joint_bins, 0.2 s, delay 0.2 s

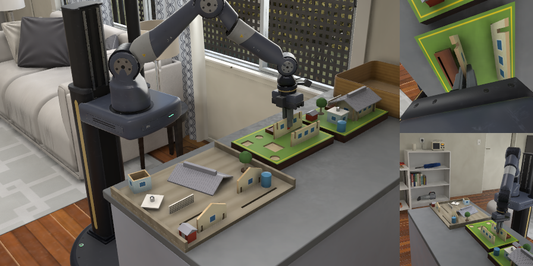R joints -34 60 65 -2 51 -44, 539 321 67, 7 2 -100, 98 -18 7, 5. Torso joints 544. Base. Camera 1328 -1075 822, -59 68 -44, 76 64 -3

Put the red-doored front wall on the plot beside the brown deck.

129 129 127 130 130 125 0 128 128 128 128
